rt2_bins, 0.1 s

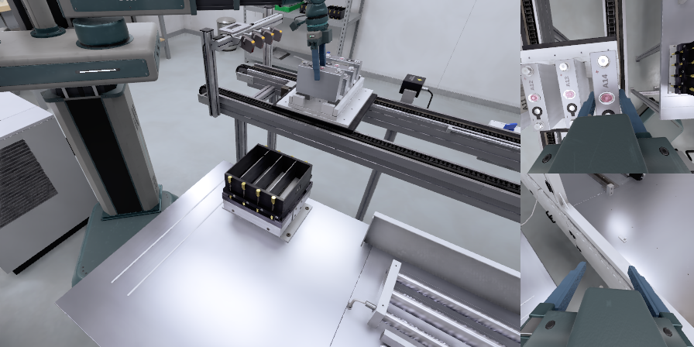R 659 -167 355, 70 0 -72, 1 -100 0, 80. L 98 812 292, 15 16 -98, 72 -69 0, 40. Camera 983 409 690, -73 17 -67, 21 98 2

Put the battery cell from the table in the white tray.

0 128 128 124 128 127 128 0 128 129 124 128 128 128 160
